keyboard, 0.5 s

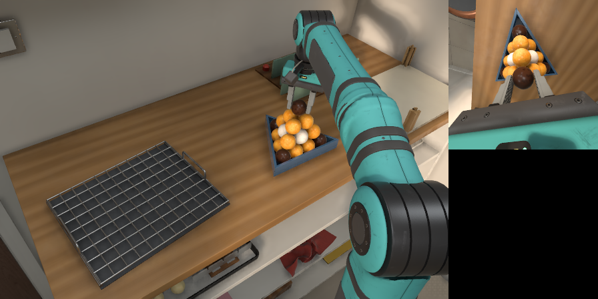R 220 624 836, 1 100 0, -92 1 39, 43. Camera 781, 1 69 73, 100 -2 0

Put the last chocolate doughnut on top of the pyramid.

> f6 z10
